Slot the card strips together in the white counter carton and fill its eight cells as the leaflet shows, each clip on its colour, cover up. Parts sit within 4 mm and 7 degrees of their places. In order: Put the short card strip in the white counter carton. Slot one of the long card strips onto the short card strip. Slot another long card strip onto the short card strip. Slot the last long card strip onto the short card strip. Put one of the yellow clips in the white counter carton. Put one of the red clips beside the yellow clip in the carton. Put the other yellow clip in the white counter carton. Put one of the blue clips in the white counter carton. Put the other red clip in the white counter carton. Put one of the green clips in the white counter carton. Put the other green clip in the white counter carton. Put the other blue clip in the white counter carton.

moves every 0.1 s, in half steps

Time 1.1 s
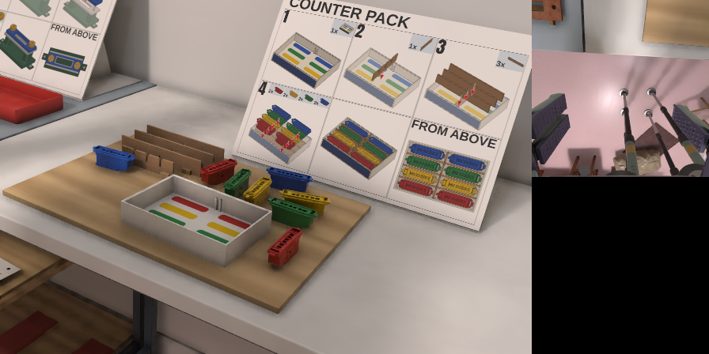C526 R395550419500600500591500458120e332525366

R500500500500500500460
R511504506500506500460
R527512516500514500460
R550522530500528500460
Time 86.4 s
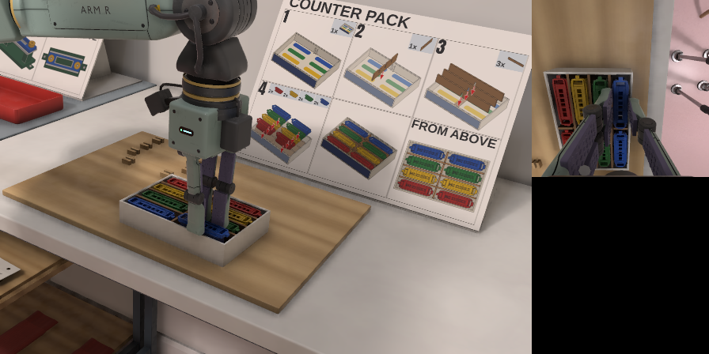C526 R490590406500600500449500414019e404544431

hold
hold
hold
hold
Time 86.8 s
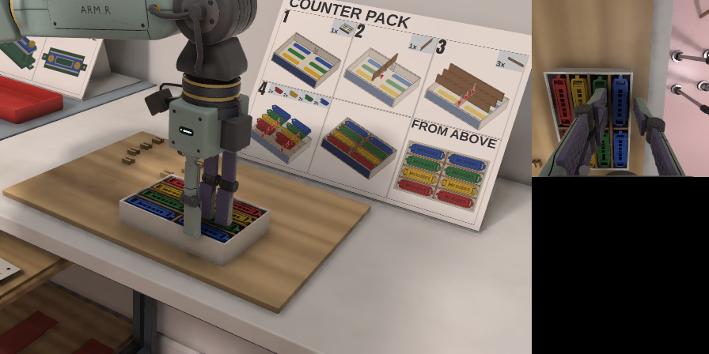C526 R490590406500600500449500414034e404544431

R500496500
R500476500
R499450504e499462492
R489424522e481428481
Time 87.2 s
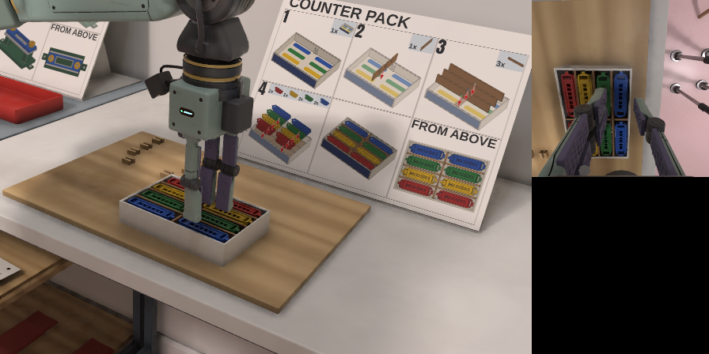C526 R490583406500600500449500414034e404541430

R481410544e472430478
R475406559e473454482
R474412563e477468486
R480424548
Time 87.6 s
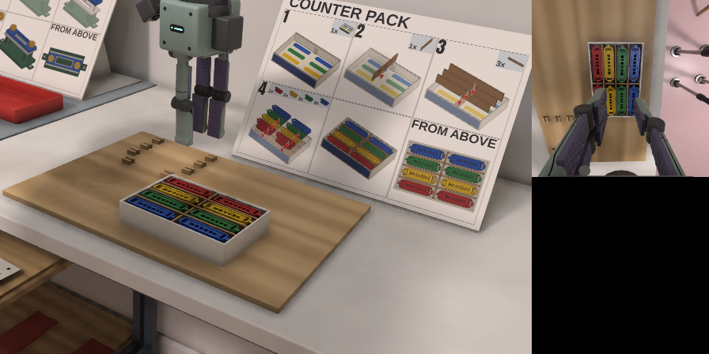C526 R485563418500600500449500414034e399529426

R486440529
R496468513
R499490504
hold
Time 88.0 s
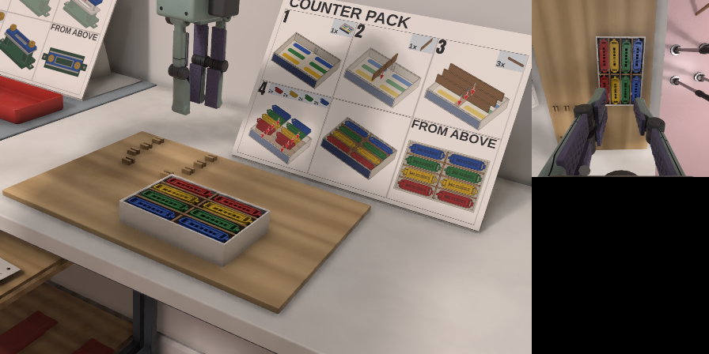C526 R484557421500600500449500414034e398526425

hold
hold
hold
hold
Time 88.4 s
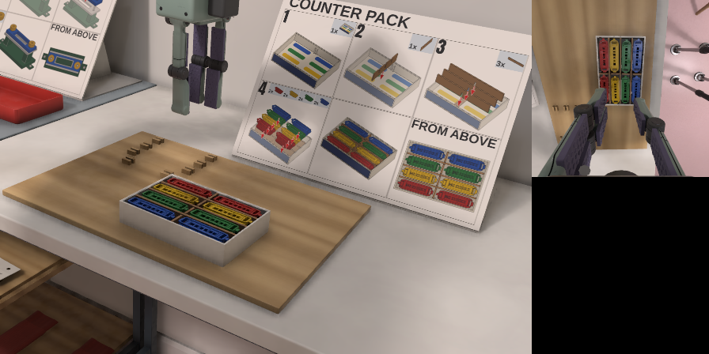C526 R483557421500600500449500414034e398526425

hold
hold
hold
hold
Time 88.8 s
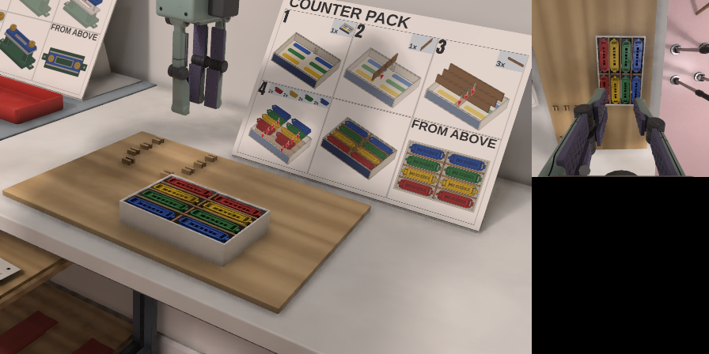C526 R483557421500600500449500414034e398526425

done
